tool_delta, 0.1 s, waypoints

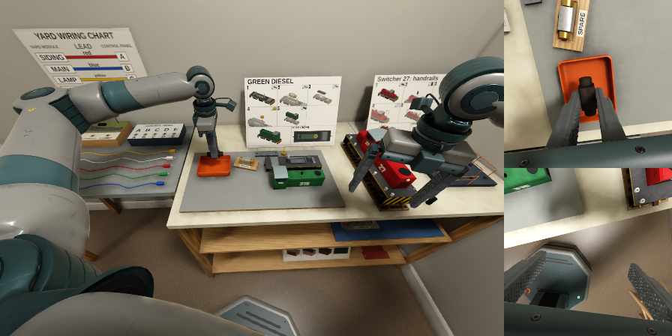R 325 371 262, 0 100 0, 94 0 -33, 128. L -143 464 520, 1 100 0, 4 0 -100, 23. Camera 564, 0 73 68, 100 0 0

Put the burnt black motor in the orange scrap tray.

R500501500 L488498521500500499477
